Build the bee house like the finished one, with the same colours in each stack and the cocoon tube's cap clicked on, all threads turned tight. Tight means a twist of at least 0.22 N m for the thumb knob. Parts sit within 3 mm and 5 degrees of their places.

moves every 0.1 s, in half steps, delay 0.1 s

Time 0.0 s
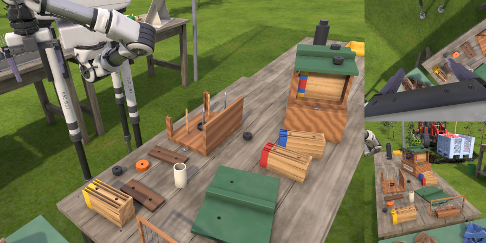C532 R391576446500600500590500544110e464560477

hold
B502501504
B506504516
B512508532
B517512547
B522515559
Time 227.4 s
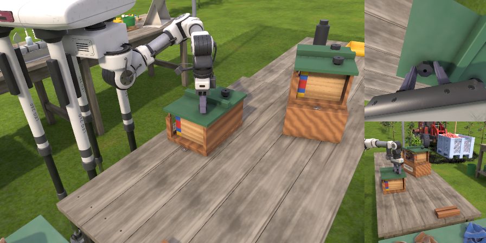C532 R514625472501600500499500600043e501572561

R502500499498380501500e503506501
R500500500498380501500e496492500
R500500500498380501500e500502500
R500500500500380500500e498498501
R500500500500380500500e503506501
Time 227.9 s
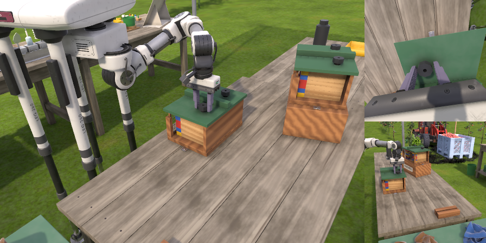C532 R514625472500600500413500549043e500570561

R500500500500380500500e503506501
R500500500500380500500e500500500
R500500500500380500500e498498501
R500500500500380500500e496492500
R500500500499380498500e502504499
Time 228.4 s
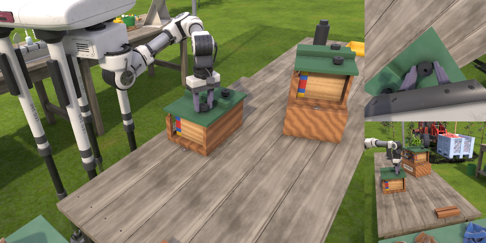C532 R514625472500600500410500457043e500570561

R500500500499380498500e500500500
R500500500500380500500e503506501
R500500500500378500500e497492499
R500500500500380500500e500500500
R500500500500380500500e500500500
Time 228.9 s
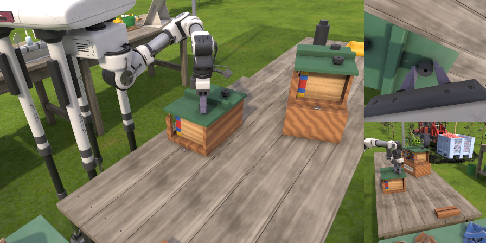C532 R514625472500600500504500400043e500570561

R500500500498380501500e499502503
R500500500500380500500e503506501
R500500500500388500460e500500500
R500500500500426500460
R500500500500468500460
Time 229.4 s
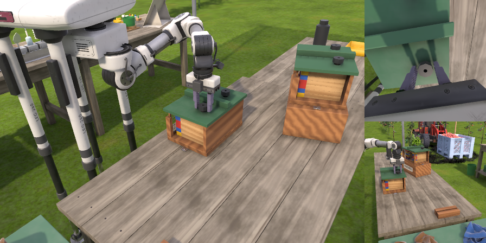C532 R514625472500600500586500450043e500571561

hold
R500500500500500500467
hold
R500500500500508500500
R500500500500548500500
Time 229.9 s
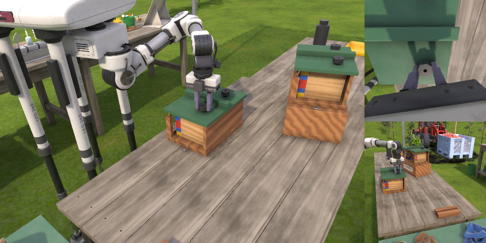C532 R514625472500600500589500455033e499569561

R500500500500592500500e521546501
R500500500500616500500
R500500500500620500500
R498500501500620500500e513534495
R498500501500620500500e505514497
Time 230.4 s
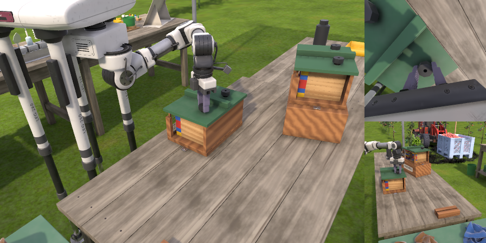C532 R514625472500600500526500403033e504579561

R498500501502620499500e502502499
R498500501502620499500e500498500
R498500501502620499500e500498500
R499500503502620499500e498496501
R499500503502620499500e498494501
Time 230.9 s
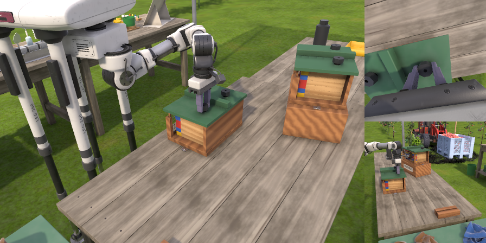C532 R514625472500600500429500429033e504581560

R499500503502620499500e498496501
R499500503502622499500e498494501
R499500503502622499500e499498503
R501500502502620499500e499496503
R501500502502620499500e499498503
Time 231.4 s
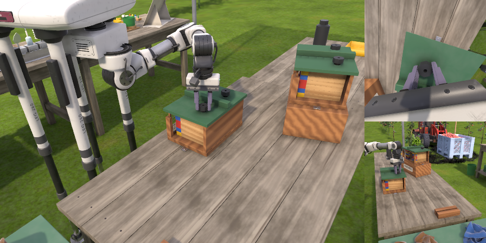C532 R514625471500600500404500528033e504581560

R501500502502620499500e498496501
R501500502502620499500e498496501
R501500502501620497500e503508501
R501500502499620498500e499502503
R501500502499620498500e499504503
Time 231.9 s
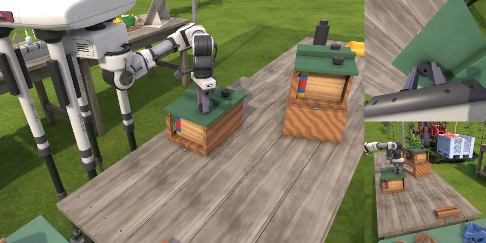C532 R514625472500600500476500597033e505582560

R501500502500620500500e495492503
R501500502500620500500e499502503
R501500502500620500500e496494502
R501500502500622500500e503510501
R500500500500614500500
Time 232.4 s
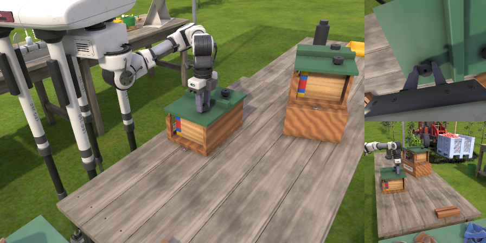C532 R514625472500600500565500576033e504582560

R500500500500574500500
hold
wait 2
R500500500500500500510
hold
hold
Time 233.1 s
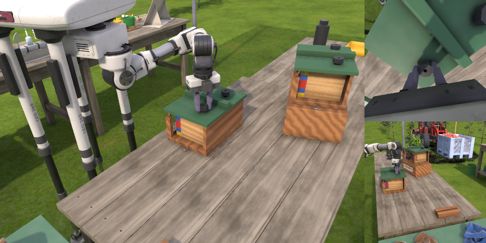C532 R514625472500600500595500531033e506586560

hold
hold
hold
R500500500500476500500
R500500500500430500500
R500500500499394498500
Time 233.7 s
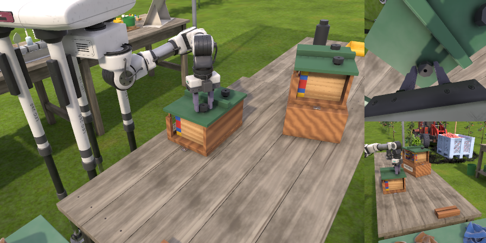C532 R514625472500600500593500536043e506585560

R500500500499382498500e479446506
R500500500500380500500
R500500500498380501500
R500500500498380501500e485468501
R500500500500380500500e491480500
